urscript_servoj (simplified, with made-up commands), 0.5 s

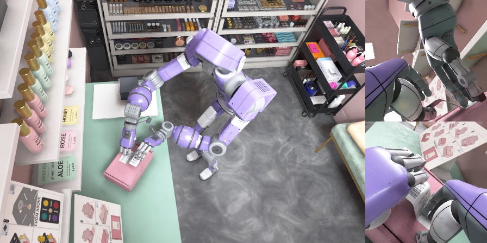R joints 79 20 -47 83 47 -71 3, 605 -23 905, 0 0 -100, 77 64 1, 30, tips 15 24 124, 21 69 126, 4 70 125, -12 70 122. L joints 49 6 -53 86 -81 -74 89, 595 45 929, 85 34 -40, -37 -15 -92, 21, tips 15 -28 125, 21 -64 125, 5 -64 125, -12 -65 122. Torso joints 429. Base. Camera 826 587 2180, -36 -40 -84, -82 56 8
right: servoj([1.3719, 0.3426, -0.8256, 1.4567, 0.8277, -1.2474, 0.0599])
right: rq_move(175)
right: set_thumb([0.015, 0.024, 0.124])
right: set_index([0.021, 0.069, 0.126])
right: set_middle([0.004, 0.070, 0.125])
right: set_ring([-0.012, 0.070, 0.122])
left: servoj([0.8521, 0.1021, -0.9337, 1.5047, -1.4128, -1.2832, 1.5477])
left: rq_move(199)
left: set_thumb([0.015, -0.028, 0.125])
left: set_index([0.021, -0.064, 0.125])
left: set_middle([0.005, -0.064, 0.125])
left: set_ring([-0.012, -0.065, 0.122])
set_torso([0.429])
set_base([0.000, 0.000, 0.0000])

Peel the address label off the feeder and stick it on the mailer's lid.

right: servoj([1.3634, 0.3430, -0.8293, 1.4466, 0.8270, -1.2388, 0.0521])
right: rq_move(170)
right: set_thumb([0.014, 0.024, 0.125])
right: set_index([0.021, 0.068, 0.125])
right: set_middle([0.004, 0.072, 0.127])
left: servoj([0.8503, 0.1081, -0.9619, 1.5269, -1.4070, -1.3143, 1.5352])
left: rq_move(200)
left: set_thumb([0.015, -0.028, 0.124])
left: set_ring([-0.012, -0.064, 0.122])
set_base([0.000, 0.000, 0.0002])
